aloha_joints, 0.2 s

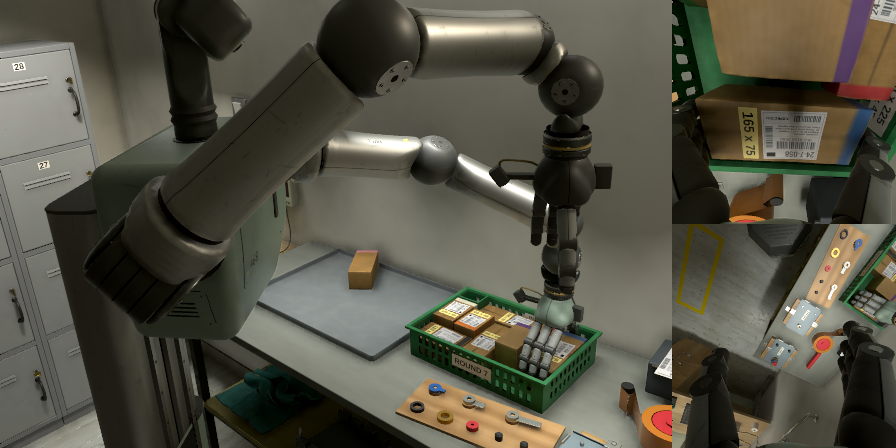R joints 134 0 -121 77 -72 49 72, 561 0 477, 0 0 -100, 0 100 0, 126, tips 0 -75 145, 23 74 147, 0 74 147, -23 74 147. L joints 78 35 -109 50 -64 7 -16, 624 391 65, -1 2 -100, 57 82 1, 126, tips 0 90 135, 23 -90 136, 0 -90 136, -23 -89 137. Torso joints 873. Base. Camera 430 -842 869, -19 91 -37, 98 18 -7
[1.362, 0.608, -1.897, 0.875, -1.124, 0.125, -0.276, 1.00, 0.000, 0.090, 0.135, 0.023, -0.090, 0.136, 0.000, -0.090, 0.136, -0.023, -0.089, 0.137, 2.335, 0.004, -2.120, 1.337, -1.251, 0.860, 1.257, 1.00, 0.000, -0.075, 0.145, 0.023, 0.074, 0.147, 0.000, 0.074, 0.147, -0.023, 0.074, 0.147, 0.873, 0.000, 0.000, 0.000]

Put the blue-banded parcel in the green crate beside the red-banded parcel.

[1.350, 0.592, -1.900, 0.848, -1.112, 0.131, -0.283, 1.00, 0.000, 0.083, 0.139, 0.023, -0.086, 0.138, 0.000, -0.089, 0.137, -0.023, -0.083, 0.140, 2.335, 0.005, -2.118, 1.340, -1.251, 0.859, 1.259, 1.00, 0.000, -0.075, 0.145, 0.023, 0.074, 0.147, 0.000, 0.074, 0.147, -0.023, 0.074, 0.147, 0.874, 0.000, 0.000, 0.000]
